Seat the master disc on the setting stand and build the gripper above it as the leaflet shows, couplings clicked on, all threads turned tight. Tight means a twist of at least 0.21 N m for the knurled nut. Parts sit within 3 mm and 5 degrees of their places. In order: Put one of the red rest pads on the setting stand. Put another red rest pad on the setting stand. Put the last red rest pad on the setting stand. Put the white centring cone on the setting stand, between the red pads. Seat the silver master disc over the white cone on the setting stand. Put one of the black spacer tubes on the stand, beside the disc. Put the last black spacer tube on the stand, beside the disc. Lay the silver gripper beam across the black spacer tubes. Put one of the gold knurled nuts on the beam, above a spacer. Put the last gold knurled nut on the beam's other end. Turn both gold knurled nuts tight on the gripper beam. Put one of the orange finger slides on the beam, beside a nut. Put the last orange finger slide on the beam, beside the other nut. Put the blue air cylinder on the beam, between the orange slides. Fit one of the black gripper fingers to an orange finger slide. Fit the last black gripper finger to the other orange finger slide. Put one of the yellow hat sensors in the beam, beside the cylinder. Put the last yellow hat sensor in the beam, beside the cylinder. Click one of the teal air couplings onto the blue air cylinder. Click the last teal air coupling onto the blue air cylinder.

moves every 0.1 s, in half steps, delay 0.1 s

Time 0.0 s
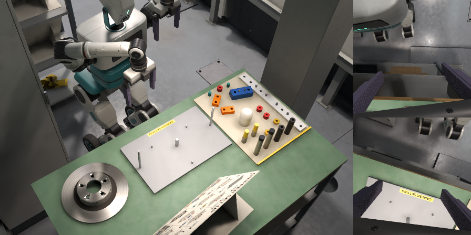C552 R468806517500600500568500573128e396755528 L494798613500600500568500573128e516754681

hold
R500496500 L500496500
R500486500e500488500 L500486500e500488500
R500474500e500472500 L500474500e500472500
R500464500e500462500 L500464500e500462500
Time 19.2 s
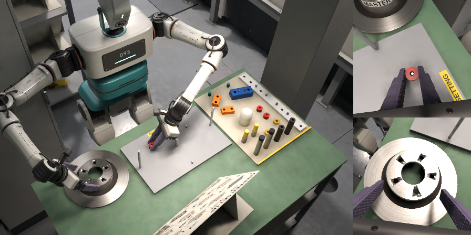C552 R418837434533586538576500435125e349766465 L480848480453587484467500594026e548765552

hold
L500502500500500500510
hold
hold
hold
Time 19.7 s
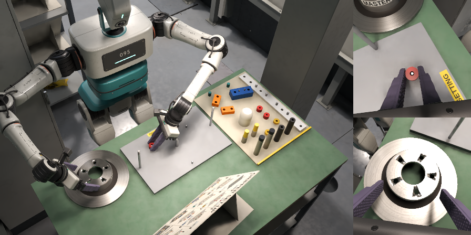C552 R418837434533586538576500435125e349766465 L480848480453587484467500594032e548765552

L500488500
L500466500
L502454500500498500500
L502454500500494498500
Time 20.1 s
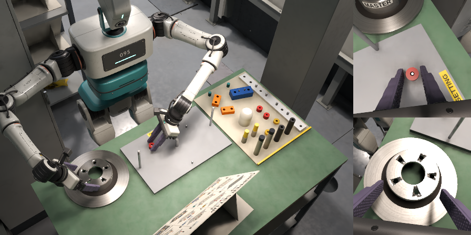C552 R418837434533586538576500435125e349766465 L480845480453587483466500594036e548764553

L516448499500488498500
L540434502502480498500e512452536
L566438507502476498500e518454549
L587458510502476498500
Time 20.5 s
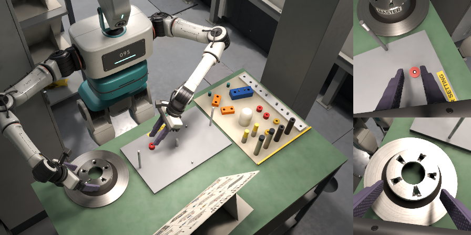C552 R418837434533586538576500435125e349766465 L485833480456587479458500591036e549755558

L601480512504476498504
L607492512504478498500
L607498512502478496500
L607500514502478496500
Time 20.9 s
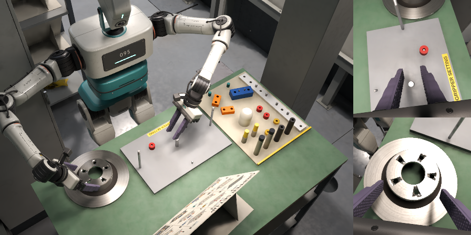C552 R418837434533586538576500435125e349766465 L505827482461588473442499581040e555752570

L607500516502480498500e514500541
L607500518504480498500e512500540
L605500522504478498500
L603500526502478496500
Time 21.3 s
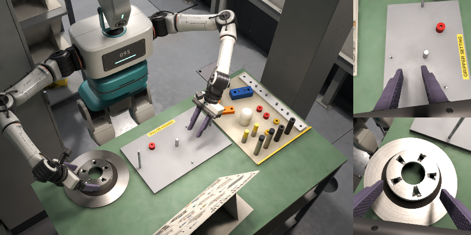C552 R418837434533586538576500435125e349766465 L529827485468589469430499571040e559753580

L601500530502478496500
L601500532504478498500
L602500536504478498500
L600500540504478498500e503502534
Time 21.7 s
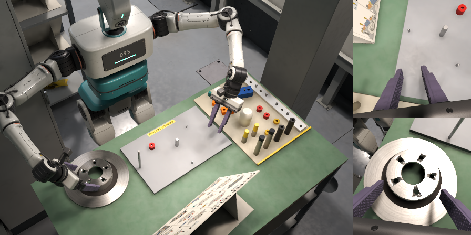C552 R418837434533586538576500435125e349766465 L552827491475590466419499558040e561756589

L598498544502478498500e503502534
L596498546502480498500e503504532
L594500552504480498500
L592500554504478498500
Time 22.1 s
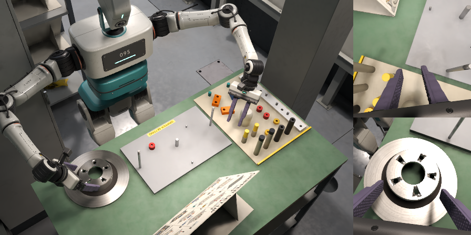C552 R418837434533586538576500435125e349766465 L573826501481591464410499544040e562757596

L590500556504478498500
L589500558504478498500
L589504558504478498500
L589508558504478498500e500504508
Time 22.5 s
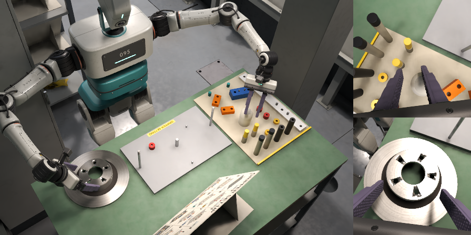C552 R418837434533586538576500435125e349766465 L593826513488592463404499529040e563759602

L584524555504476498500
L576544547504472498500
L558560536504474498500
L531562521504480498500
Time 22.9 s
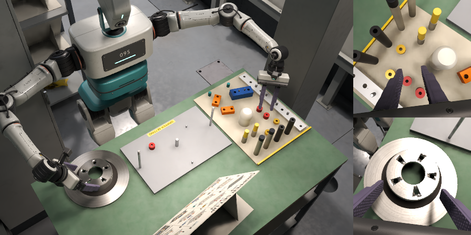C552 R418837434533586538576500435125e349766465 L612832525495593464401499511040e563762603

L512546507502488498500
L504520502e502514504
hold
hold
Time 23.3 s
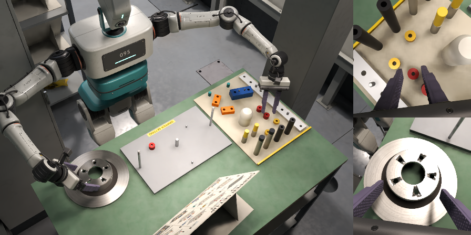C552 R418837434533586538576500435125e349766465 L616841527499594465400500501040e564766603

hold
hold
L498522500
L498542502
L500546502
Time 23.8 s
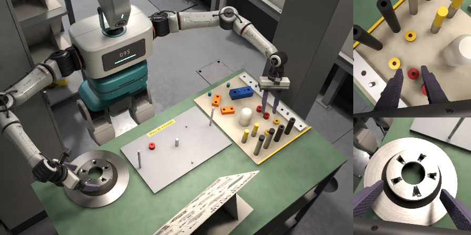C552 R418837434533586538576500435125e349766465 L616843527500594465400500501040e564767603

L500534500
L500518498
hold
hold
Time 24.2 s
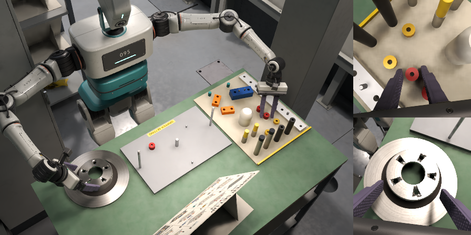C552 R418837434533586538576500435125e349766465 L616850527500594465400500501040e564769602

L500498502502500500460
hold
L500500500500500500500
hold
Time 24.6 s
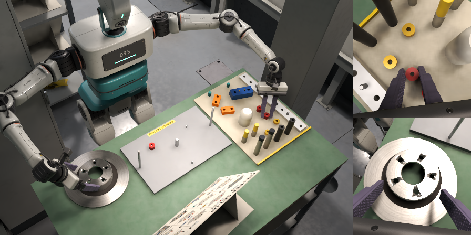C552 R418837434533586538576500435125e349766465 L616850528500594466400500501027e564769602

L500498500
L500482500
L498462498
L492438494500502500500
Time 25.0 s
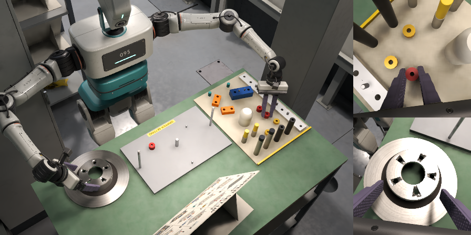C552 R418837434533586538576500435125e349766465 L616848528500594466400500501026e564769603

L484422489500504500500
L469416475500504500500
L452420462500506502500
L434438451500506502500e496466490
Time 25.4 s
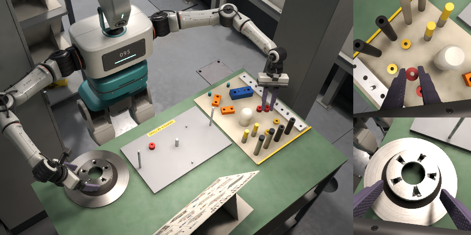C552 R418837434533586538576500435125e349766465 L611831524499594466400500503026e564763605

L424460443500506500500e496470488
L417482437500506500500e495478484
L415496436
L415506434500504502500
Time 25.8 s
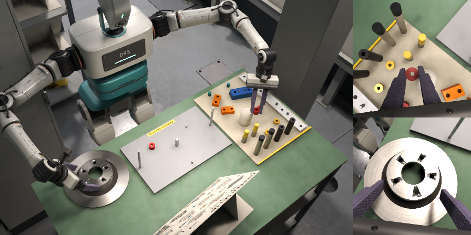C552 R418837434533587538576500435125e349766465 L594824511498594466400500508026e562757602

L415512436
L415518436500504500500
L415520436498504500500
L415520437498504500500e492490448
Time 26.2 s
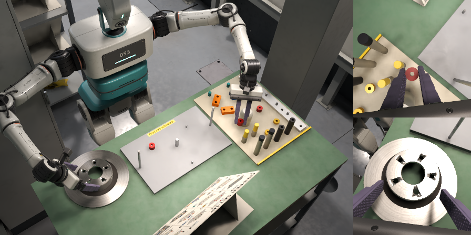C552 R418837434533587538576500435125e349766465 L575826497497594467401500510026e562755594

L415520437498504500500e488486442
L417518435500504500500e483488437
L415518436500504502500e481494435
L415518436498504502500e479498433
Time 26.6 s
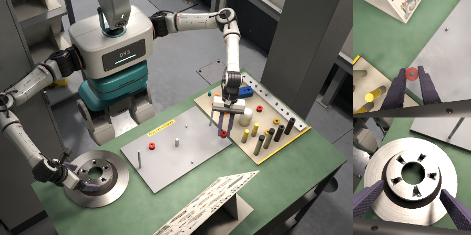C552 R418837434533587538576500435125e349766465 L556831483496594467401500513026e559752581

L417520437498504500500e475498433
L417518437500504500500
L417520437500504500500
L423524441498504500500
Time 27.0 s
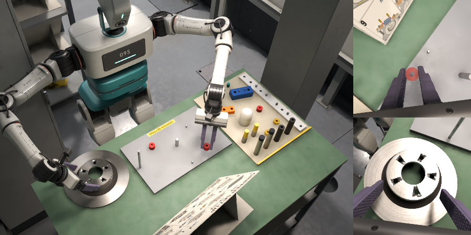C552 R418837434533587538576500435125e349766465 L538835469494594467401500516026e553752566

L434528449
L459530468498502500500
L483528487
L498514498
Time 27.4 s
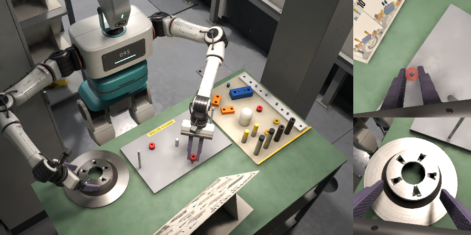C552 R418837434533587538576500435125e349766465 L526841460494594467402500518026e546755553

L500504500
hold
hold
L498504500
L498508500
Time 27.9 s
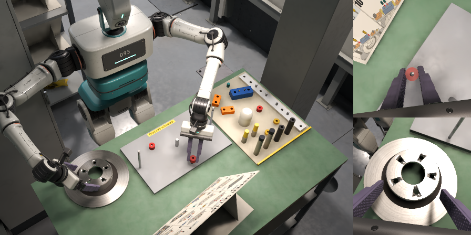C552 R418837434533586538576500435125e349766465 L526843460494594466402500518026e546756553

L500512500
L502514500
L500516500
L500516500
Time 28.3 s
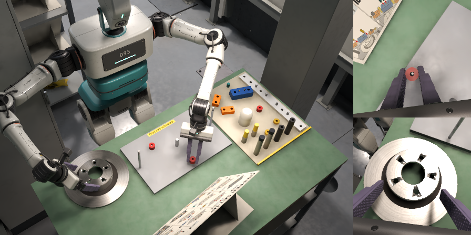C552 R418837434533586538576500435125e349766465 L526845460494594466402500518026e546758552

L500516500
L500516500
L500510500
hold
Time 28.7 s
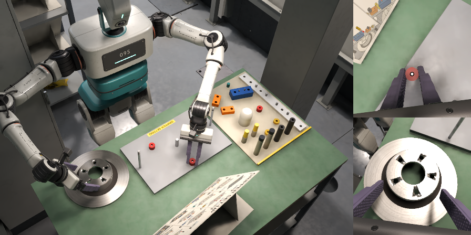C552 R418837434533586538576500435125e349766465 L525849460494594466402500518026e546759552

hold
L500504502502500500510
hold
hold
hold
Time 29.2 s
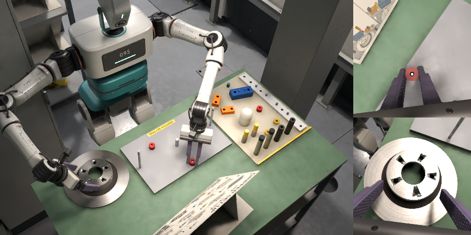C552 R418837434533586538576500435125e349766465 L525849460494594467402500518026e546759551

hold
hold
L500488500
L500466500
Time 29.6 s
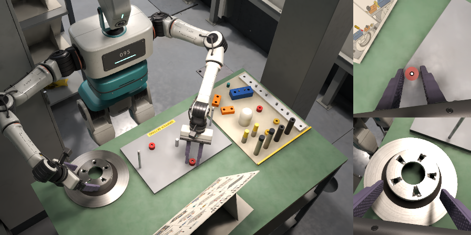C552 R418837434533586538576500435125e349766465 L525849460494594467402500518036e546759551

L504456502e500476510
L508460508e503476514
L525468523e515480531
L550470546e532484555
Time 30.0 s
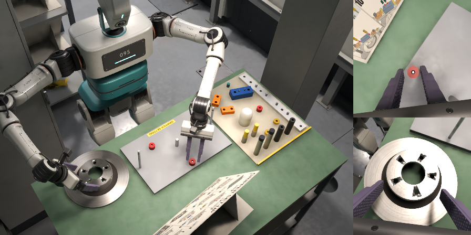C552 R418837434533586538576500435125e349766465 L526841461494594467402500518036e546755554

L569474565e541486572
L575478571e539490580
L575482573500500500504
L575482573
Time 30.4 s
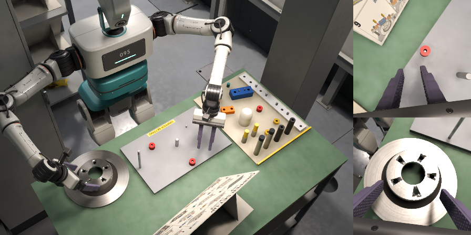C552 R418837434533586538576500435125e349766465 L540835474494594466402500518036e554752568

L577482573
L577482573
L575482573
L575482573e509504570
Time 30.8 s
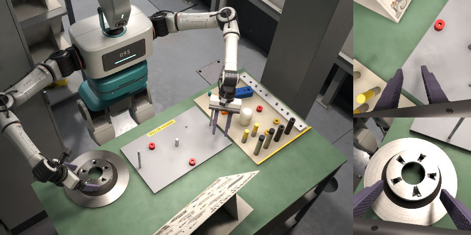C552 R418837434533586538576500435125e349766465 L557831489494594466402500518040e560753586

L577482573
L577480571
L577482573
L577482573
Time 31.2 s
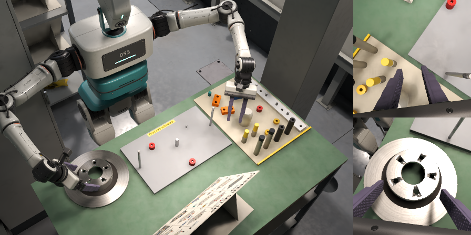C552 R418837434533586538576500435125e349766465 L574827505494594466402500518040e562756601

L577482573
L577486573
L577496573e497506528
L577510571
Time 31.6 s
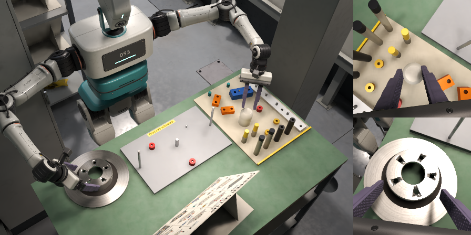C552 R418837434533586538576500435125e349766465 L591823521494594466402500518040e562759612

L571532565
L556560556
L540574538
L523572519
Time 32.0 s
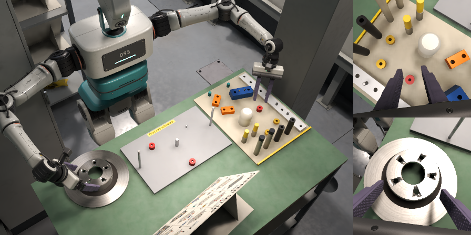C552 R418837434533586538576500435125e349766465 L606830535493594466402500518040e562763616

L508552508
L502522502
hold
hold
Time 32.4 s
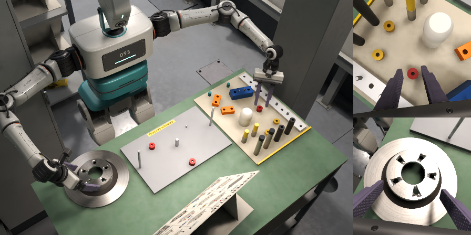C552 R418837434533586538576500435125e349766465 L609841538494594466402500518040e562767615

L500522500
L500544500
L502544500
L502532500
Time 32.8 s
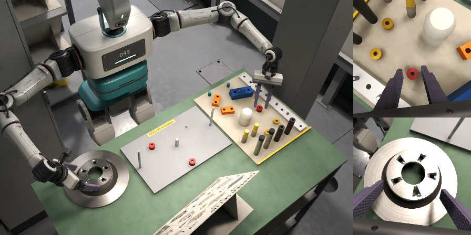C552 R418837434533587538576500435125e349766465 L609847538494594467402500518040e563769614

L500518500
hold
L498500500
L498500500500500500460
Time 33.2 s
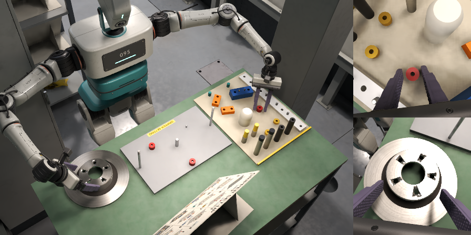C552 R418837434533586538576500435125e349766465 L609850538494594466402500518040e563769614

hold
hold
hold
hold
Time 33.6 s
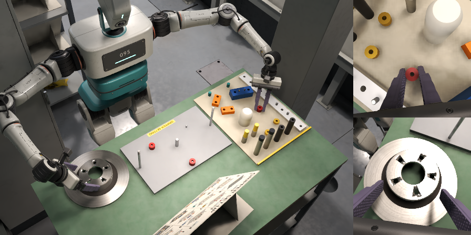C552 R418837434533586538576500435125e349766465 L609850538494594466402500518026e563769614

hold
L500498500
L500486500
L496472500
L478456499
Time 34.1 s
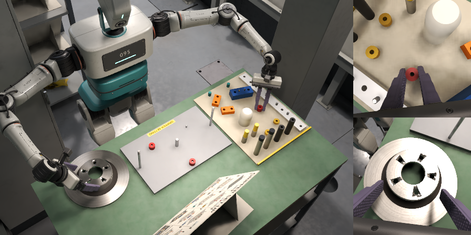C552 R418837434533586538576500435125e349766465 L608847538494594466402500518026e563769615

L456448500
L426460501
L404480502
L396494498500502502500
